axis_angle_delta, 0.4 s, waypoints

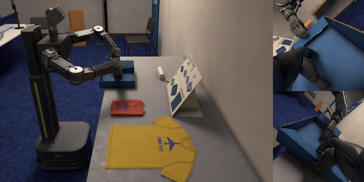R 506 -142 52, -1 6 -100, -1 100 6, 35, tips 13 17 104, 18 63 105, 3 65 105, -11 61 102, -23 59 92. L 494 55 13, 1 -3 -100, -18 98 -3, 81, tips 14 8 102, 18 -89 104, 4 -90 105, -10 -90 102, -23 -88 86. Base. Camera 627 -1746 808, 2 89 -46, 100 -2 1

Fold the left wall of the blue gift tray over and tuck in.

right position: 0.1 -0.6 -0.1; rotation: 0.76 -0.64 0.07 0.6; gripper: 3.2; thumb: 0.0 -0.1 0.0; index: 0.0 -0.2 0.0; middle: 0.0 -0.6 0.0; ring: 0.0 0.3 0.0; little: 0.0 0.6 0.0
left position: -0.1 0.2 -1.3; rotation: 0.86 0.50 0.04 1.9; gripper: 7.0; thumb: 0.3 -0.1 0.0; index: 0.0 0.0 0.0; middle: -0.1 0.9 0.3; ring: 0.0 0.1 0.0; little: 0.0 0.0 0.0
base: 0.0 0.0 0.0
